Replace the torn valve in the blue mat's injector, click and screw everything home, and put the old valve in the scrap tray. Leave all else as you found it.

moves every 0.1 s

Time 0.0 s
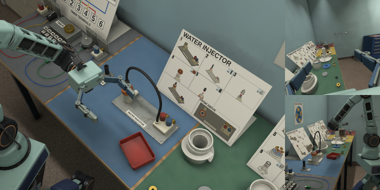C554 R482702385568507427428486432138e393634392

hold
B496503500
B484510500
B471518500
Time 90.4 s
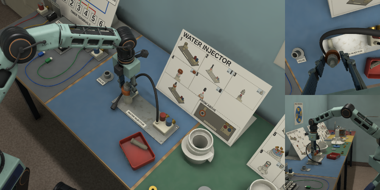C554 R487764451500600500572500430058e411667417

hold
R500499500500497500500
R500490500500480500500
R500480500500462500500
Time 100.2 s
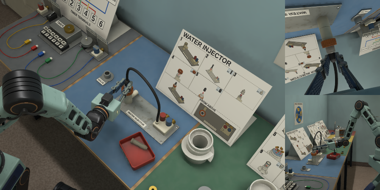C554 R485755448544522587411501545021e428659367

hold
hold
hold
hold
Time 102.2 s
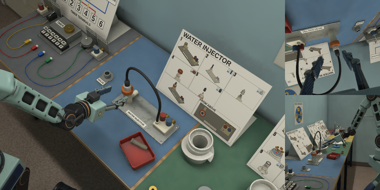C554 R476748430552550569420500560070e397638365

hold
hold
hold
hold
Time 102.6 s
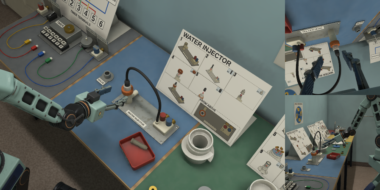C554 R476748430552550569420500560070e397638365

hold
hold
hold
hold
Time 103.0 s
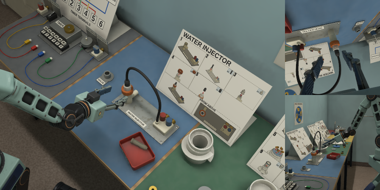C554 R476748430552550569420500560070e397638365

done
